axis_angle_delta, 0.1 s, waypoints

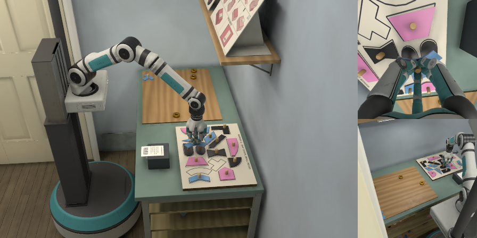R 640 -295 89, 0 0 -100, -41 91 0, 11, tips 0 -11 146, 12 -3 147, 8 12 146, -8 12 146, -12 -4 146. Base. Camera 439 -1772 1353, 6 80 -60, 100 -8 -1

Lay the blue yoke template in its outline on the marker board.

position: 0.0 0.1 0.1; rotation: 0.74 -0.22 -0.64 0.4; gripper: 0.0; thumb: 0.0 1.2 -0.7; index: -1.7 0.7 -1.1; middle: -1.1 -1.5 -1.1; ring: 1.1 -1.6 -1.1; little: 1.6 0.7 -1.1
base: 0.0 -2.9 0.0
